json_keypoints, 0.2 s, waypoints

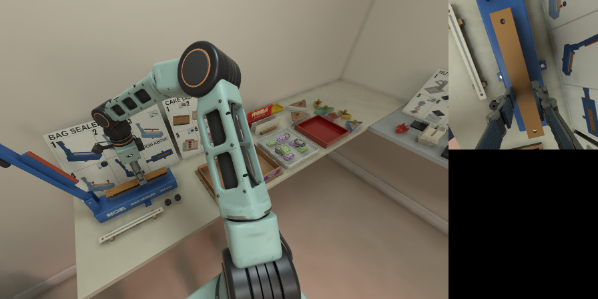R 548 122 114, 1 0 -100, 100 1 1, 31. Base. Camera -9 90 673, 62 -40 -68, -54 -84 0
{"arm": {"points": [547.5, 121.9, 233.8, 523.0, 122.1, 113.6, 573.7, 122.4, 114.0]}, "base": [0.0, 0.0, 0.000]}

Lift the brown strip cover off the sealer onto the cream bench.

{"arm": {"points": [527.2, 110.1, 257.8, 517.8, 110.4, 137.7, 537.8, 110.5, 137.9]}, "base": [-0.1, -0.2, 0.000]}
